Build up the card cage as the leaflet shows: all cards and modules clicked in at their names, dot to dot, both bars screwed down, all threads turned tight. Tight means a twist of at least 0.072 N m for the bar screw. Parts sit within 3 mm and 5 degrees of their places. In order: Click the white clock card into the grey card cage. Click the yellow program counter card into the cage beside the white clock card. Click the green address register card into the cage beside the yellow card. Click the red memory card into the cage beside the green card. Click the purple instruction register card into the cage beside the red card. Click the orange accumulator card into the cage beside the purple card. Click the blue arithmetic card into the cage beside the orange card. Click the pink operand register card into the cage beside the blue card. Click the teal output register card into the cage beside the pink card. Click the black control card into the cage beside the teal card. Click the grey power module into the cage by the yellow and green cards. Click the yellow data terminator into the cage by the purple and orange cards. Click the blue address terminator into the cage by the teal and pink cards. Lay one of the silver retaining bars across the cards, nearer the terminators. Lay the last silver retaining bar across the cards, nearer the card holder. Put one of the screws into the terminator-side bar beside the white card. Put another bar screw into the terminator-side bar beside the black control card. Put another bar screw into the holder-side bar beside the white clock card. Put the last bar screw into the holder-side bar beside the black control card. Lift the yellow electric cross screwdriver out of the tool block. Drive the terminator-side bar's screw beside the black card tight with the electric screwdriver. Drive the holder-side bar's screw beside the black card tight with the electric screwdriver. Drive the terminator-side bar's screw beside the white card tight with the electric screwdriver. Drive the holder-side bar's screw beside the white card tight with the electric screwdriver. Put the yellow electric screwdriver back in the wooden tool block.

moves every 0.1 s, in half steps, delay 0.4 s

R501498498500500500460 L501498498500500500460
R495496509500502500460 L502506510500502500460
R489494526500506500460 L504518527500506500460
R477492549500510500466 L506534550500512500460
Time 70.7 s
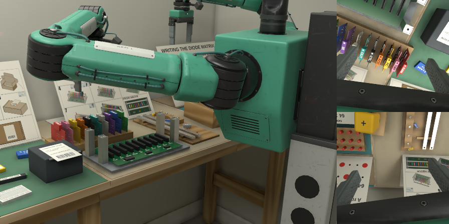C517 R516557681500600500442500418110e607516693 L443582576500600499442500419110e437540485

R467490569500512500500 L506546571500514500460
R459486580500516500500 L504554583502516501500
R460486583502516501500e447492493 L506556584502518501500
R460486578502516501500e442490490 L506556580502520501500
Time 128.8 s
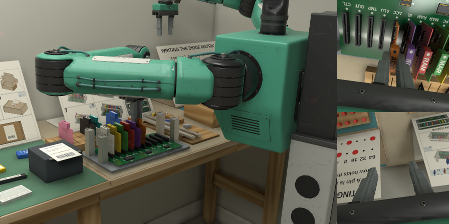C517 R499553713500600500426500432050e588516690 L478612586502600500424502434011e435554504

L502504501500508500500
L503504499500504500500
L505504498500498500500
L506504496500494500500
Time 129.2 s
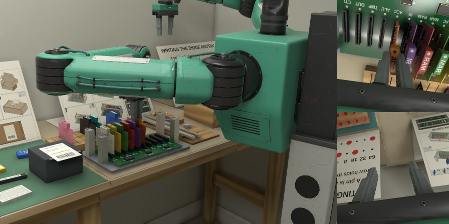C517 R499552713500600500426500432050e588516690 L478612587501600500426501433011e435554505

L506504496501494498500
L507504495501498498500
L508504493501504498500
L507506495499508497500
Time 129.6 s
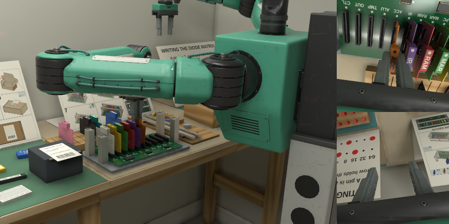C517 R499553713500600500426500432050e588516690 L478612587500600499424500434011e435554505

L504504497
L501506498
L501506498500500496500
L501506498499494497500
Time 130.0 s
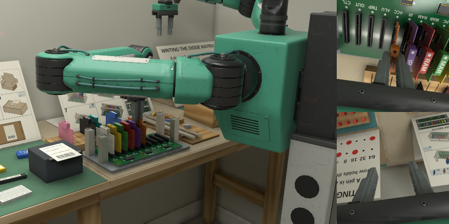C517 R499552713500600500426500432050e588516691 L479612586499600500425500434011e435554505

L501506498499490497500
L501504498499490497500
L502504496499490497500
hold
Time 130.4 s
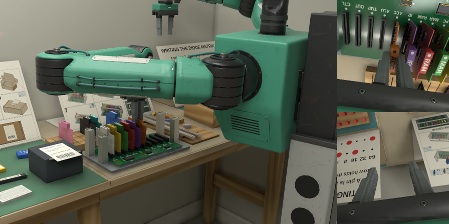C517 R499552713500600500426500432050e588516691 L478612586500600500425500434011e435554505

L500506496
hold
L498504495
hold
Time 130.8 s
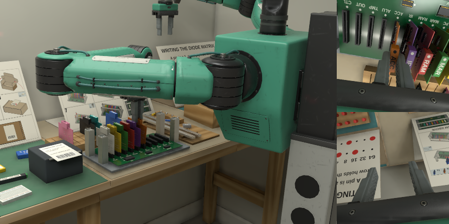C517 R499553713500600500426500432050e588516690 L478612586500600500427500431011e435554505

L496506494
hold
L496504495
L493506496
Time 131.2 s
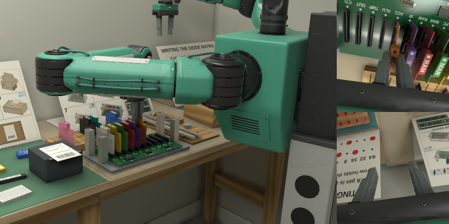C517 R499553713500600500426500432050e588516691 L478612586501600501428501431011e434554504

hold
L492506498
L491504500
L490506502
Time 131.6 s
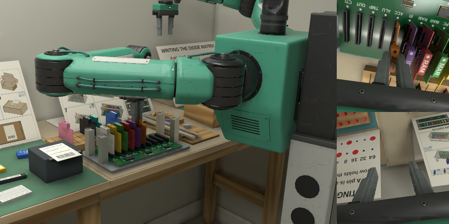C517 R499552713500600500426500432050e588516691 L478612586501600501428501431011e434554503

L490506502
L495506502498502504500
L497504501500510504500
L498504499501514503500
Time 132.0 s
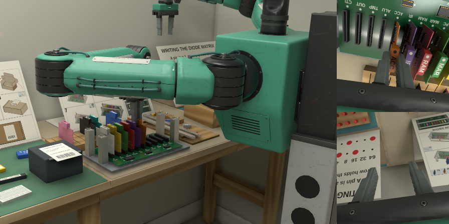C517 R499552713500600500426500432050e588516690 L478612586502600501428502431011e434555503

hold
hold
L500504496
hold
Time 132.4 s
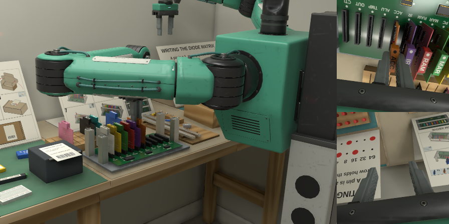C517 R499553713500600500426500432050e588516690 L478612586502600500426501433011e435554504

L500500496
L501494494497504501500
L504490493494502499500
L506488492485500494500
L506490492485498494500
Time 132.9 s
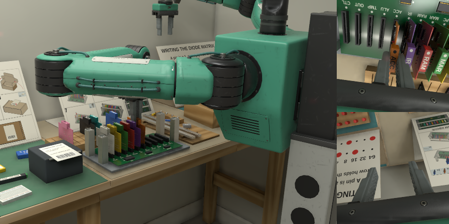C517 R499553713500600500426500432050e588516691 L478612587502600501424502435011e434554504

L504496497
L503498499498500499500
hold
hold
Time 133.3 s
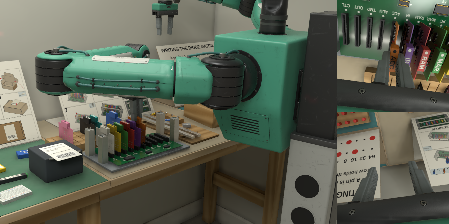C517 R499552713500600500426500432050e588516690 L478611586504600496424500435011e435554506

L501500498501498498500
L501502498501496498500
L501508498501496498500
L501512498
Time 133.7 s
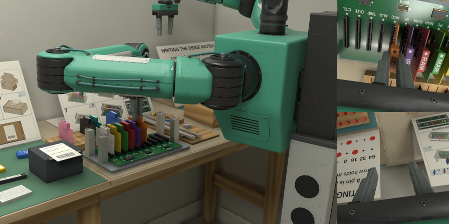C517 R499552713500600500426500432050e588516690 L479611586505600492424499434011e435553507

L501518498
L501522498
L502524496
L502524496
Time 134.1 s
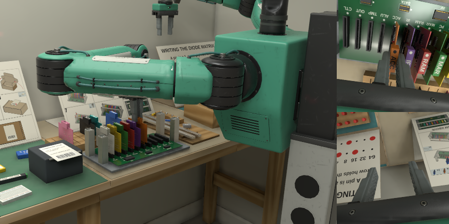C517 R499552713500600500426500432050e588516690 L479612586506600493426500433011e435554507

L500526496
L500524496
L500512496
L500500496
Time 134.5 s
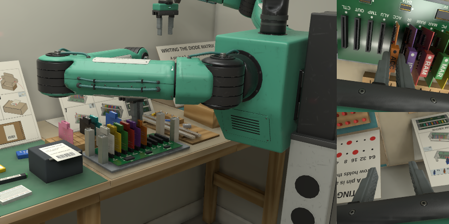C517 R499552712500600500426500432050e588515691 L479614586506600493426500433011e435556507

L502496496
hold
hold
hold
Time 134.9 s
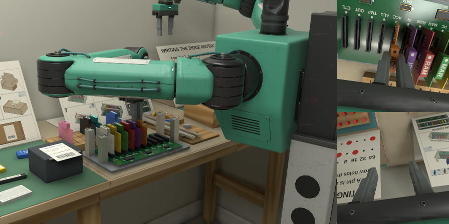C517 R499553713500600500426500432050e588516690 L479614586506600493426500433011e435556506

L502498496498500499510
L502496496498500499507
L502478496
L498460499e501476503
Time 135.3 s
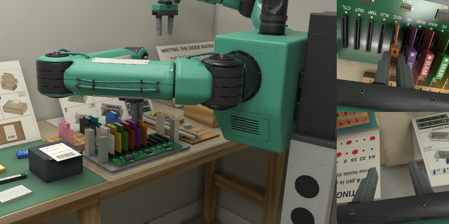C517 R499553713500600500426500432050e588516690 L479614586506600493426500433011e435556506

L492460512e502476510
Re494498499 L482472527502502501500e502484517
L466492548503502504500
L452506567504502505500
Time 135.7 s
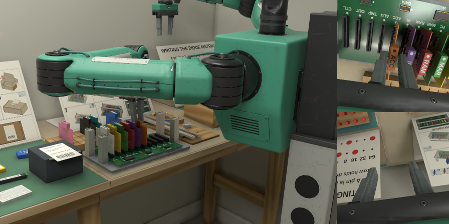C517 R499552713500600500426500432050e588516690 L479611586506600493426500433018e435555507

L445516575504502505500
L444516579506502505500
L445516577505502507500
L446516574505504507500
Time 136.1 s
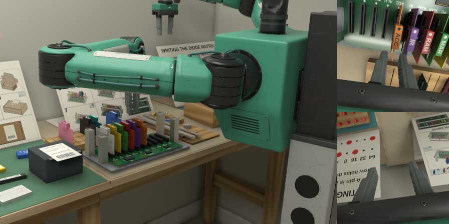C517 R499552713500600500426500432050e588515690 L473607594505600494425499434018e435551510

L458512559
L470508541504502505500
L485502520
hold
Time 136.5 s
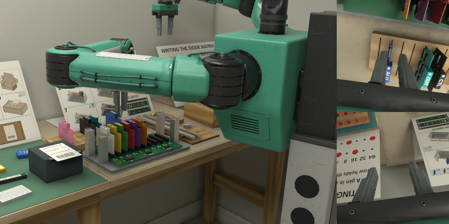C517 R499553713500600500426500432050e588515690 L461611610501600496424499435018e437553521

hold
hold
L497510496503498499500
L496524495503496499500
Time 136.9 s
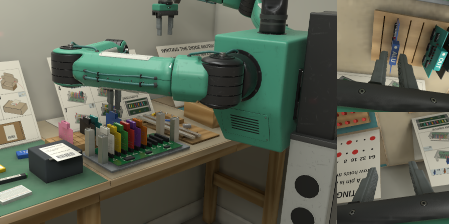C517 R499553713500600500426500432050e588515690 L455612618499600498423498436018e438554527

L496530494
L497526496
L499516497
hold
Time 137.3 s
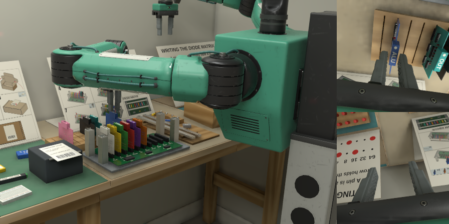C517 R499553713500600500426500432050e588515690 L455614618499600499424499435018e438555527

hold
L502498496500500500482
hold
hold
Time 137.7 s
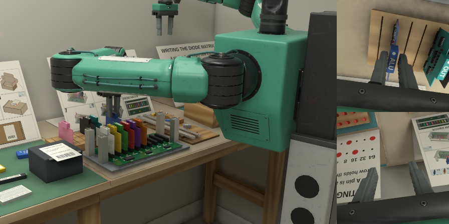C517 R499553713500600500426500432050e588515690 L455619617499600499425499434018e438558526

L501498498
L501494498
L501476498
L501452498
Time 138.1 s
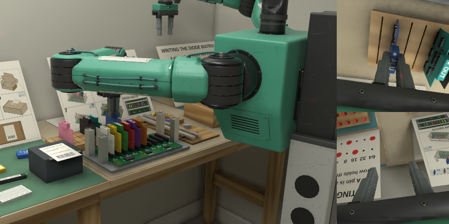C517 R499553713500600500426500432050e588515690 L455619617499600499425499434011e438558526

L502424496e502458505
L505404496
L514396487
L528406472
L550434451501498498500
